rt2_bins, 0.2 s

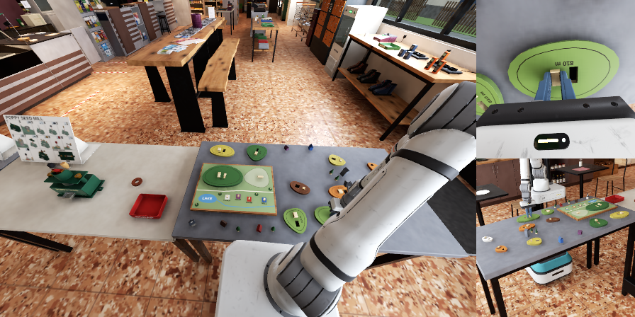R 330 -260 27, 0 0 -100, -11 -99 0, 15. Base. Camera 3 156 746, 67 6 -74, 9 -100 0

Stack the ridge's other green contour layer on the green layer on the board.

0 133 137 145 128 128 145 235 128 128 128
